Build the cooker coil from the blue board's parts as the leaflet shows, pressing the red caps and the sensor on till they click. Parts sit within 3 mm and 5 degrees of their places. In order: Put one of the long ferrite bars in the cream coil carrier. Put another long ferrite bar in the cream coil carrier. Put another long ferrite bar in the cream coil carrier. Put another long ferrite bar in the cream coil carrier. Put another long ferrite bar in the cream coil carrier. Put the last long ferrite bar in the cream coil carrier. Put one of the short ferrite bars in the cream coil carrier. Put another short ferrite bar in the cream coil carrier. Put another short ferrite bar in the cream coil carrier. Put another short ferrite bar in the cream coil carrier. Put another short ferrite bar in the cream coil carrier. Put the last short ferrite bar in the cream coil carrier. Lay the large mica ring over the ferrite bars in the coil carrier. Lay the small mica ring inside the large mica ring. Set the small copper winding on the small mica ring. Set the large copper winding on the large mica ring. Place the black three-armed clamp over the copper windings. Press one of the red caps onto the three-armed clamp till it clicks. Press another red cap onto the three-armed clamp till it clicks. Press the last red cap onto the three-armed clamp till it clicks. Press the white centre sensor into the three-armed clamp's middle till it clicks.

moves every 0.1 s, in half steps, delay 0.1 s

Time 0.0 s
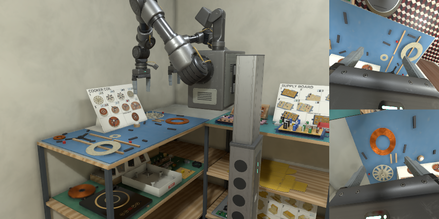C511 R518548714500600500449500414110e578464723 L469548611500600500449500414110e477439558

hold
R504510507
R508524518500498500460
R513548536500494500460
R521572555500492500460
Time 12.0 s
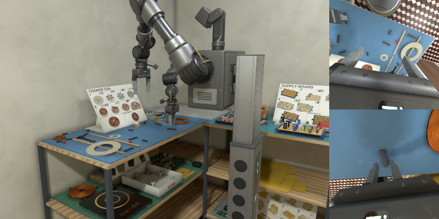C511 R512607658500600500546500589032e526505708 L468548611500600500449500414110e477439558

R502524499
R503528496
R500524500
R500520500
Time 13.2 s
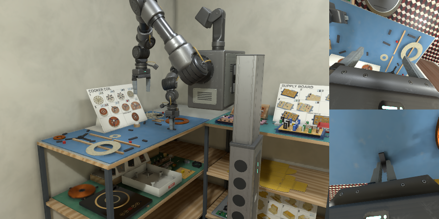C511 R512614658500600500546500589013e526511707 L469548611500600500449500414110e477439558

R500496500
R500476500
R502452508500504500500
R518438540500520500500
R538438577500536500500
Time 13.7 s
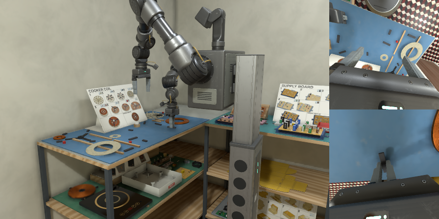C511 R512610659500600500547500588013e526508708 L468548611500600500449500414110e477439558

R550460598500546500500e599462580
R551486604500548500500e604480575
R542500584499538498500
R526500554500522500500
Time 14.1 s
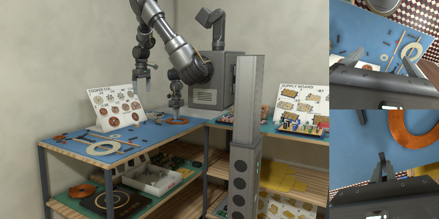C511 R522601679499600500573501568013e549500725 L469548611500600500449500414110e477439558

R512500525502510499500
hold
hold
hold
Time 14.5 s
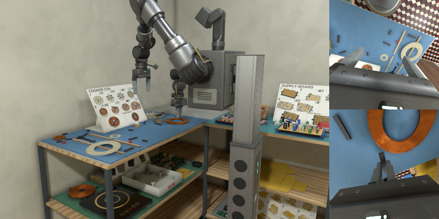C511 R524601684500600500578500563013e553500727 L468548611500600500449500414110e477439558

hold
R500494500 L500494500
R500482500e500480500 L500482500e500482500
R502464499e500464500 L500466500e498464501
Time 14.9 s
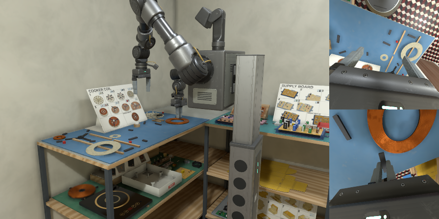C511 R524601684500600500578500563013e553498727 L468547611500600500449500414110e477438558

R501454497e500454500 L502456499e498454501
R502458499e500458500 L502456499e498456501
R500466500e497466499 L500464500e498464501
R500482500 Le498480501
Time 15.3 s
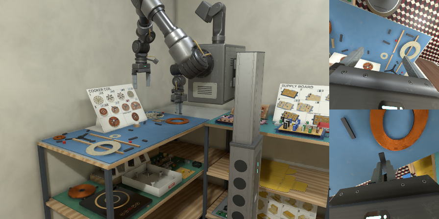C511 R524592684500600500578500563013e553490727 L469539611500600500449500414110e477429558

hold
hold
hold
hold
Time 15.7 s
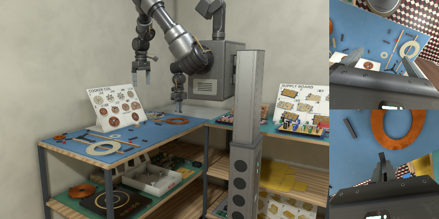C511 R524591684500600500578500563013e553489727 L468538611500600500449500414110e477429559

hold
B500500507
B500500519
R497500499 L499500498 B500500535
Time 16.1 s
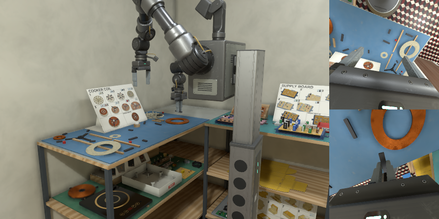C511 R523591683500600500577500564013e549489727 L468538610500600500450500413110e477429556

L497500495 B500500548
R497498495 B500500558
L499500494 B500500566
R499498498 B500500572
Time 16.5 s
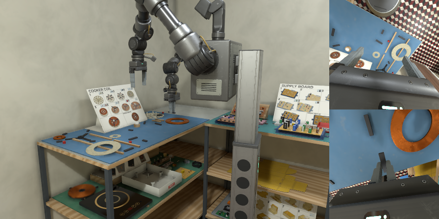C511 R510591676500600500568500573013e532489722 L465538595500600500461500408110e481429545

B500500573
L502498499 B500500572
B500500567
B500500560
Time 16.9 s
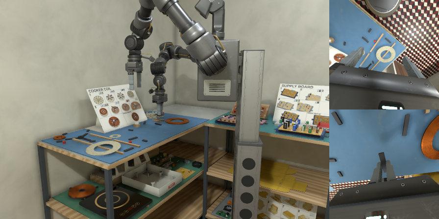C511 R489591656500600500548500588013e496489705 L465538567500600500485500401110e493428520

B500500550
B500500537
R502500503 L500500504 B500500522
B500500509
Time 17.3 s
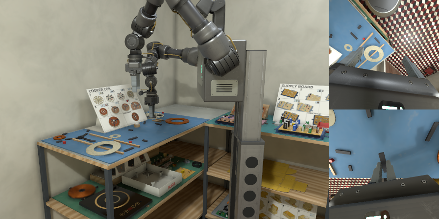C511 R479591643500600500536500593013e482489694 L467538551500600500498500400110e501428510

R502500503
L500498504
hold
hold
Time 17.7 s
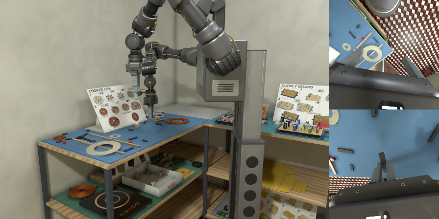C511 R479591643500600500535500594013e481489694 L468537552500600500499500400110e501429510

R501500502
R501500522500504500500
R501502547500508500500
R501504584500516500500
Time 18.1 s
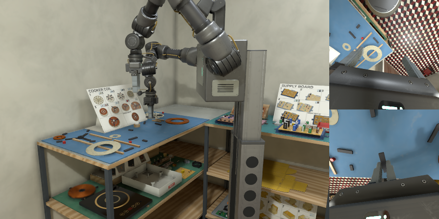C511 R479591645500600500537500593013e484490699 L467538551500600500499500400110e501429510

R502508611500522500500e581528599
R502508632500528500500
R504508635500532500500
R503508636503534501500
